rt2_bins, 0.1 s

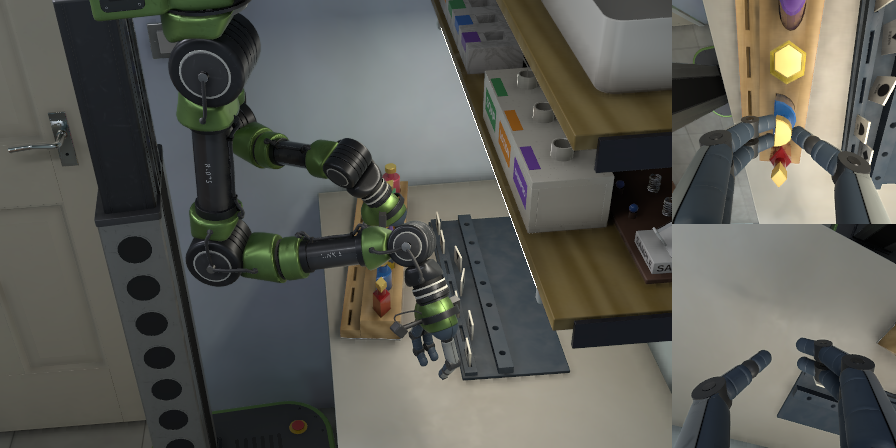R 394 -379 941, 1 0 -100, -38 93 0, 27, tips 0 -23 146, 12 22 147, -12 21 146. L 362 -45 933, -2 1 -100, 97 -25 -3, 14, tips 0 16 144, 12 -16 146, -12 -16 146. Base. Camera 113 -1528 2108, 8 81 -59, 99 -14 -5

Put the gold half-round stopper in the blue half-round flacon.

0 128 128 128 128 128 128 202 128 128 128 128 128 128 128 128 128 128 128 126 128 128 128 255 128 128 128 128 128 128 128 128 128 128 128 128
